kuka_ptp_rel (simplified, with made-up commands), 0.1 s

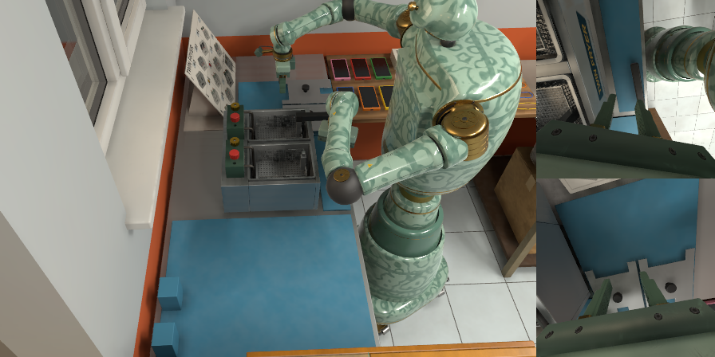R joints 68 62 -69 100 111 -107 70, 460 -358 136, 0 0 -100, 0 -100 0, 50. L joints 78 19 -89 122 111 -115 29, 315 25 146, 1 -1 -100, -94 35 -1, 34. Torso joints 370. Base. Camera 552 1066 1226, -2 -66 -75, -100 4 -1

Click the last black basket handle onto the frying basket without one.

R: PTP_REL {A1 -0.11, A2 0.01, A3 -0.01, A4 0.01, A5 -0.12, A6 0.12, A7 -0.05}
L: PTP_REL {A1 -2.74, A2 2.17, A3 -1.29, A4 1.46, A5 -3.90, A6 0.95, A7 4.20}
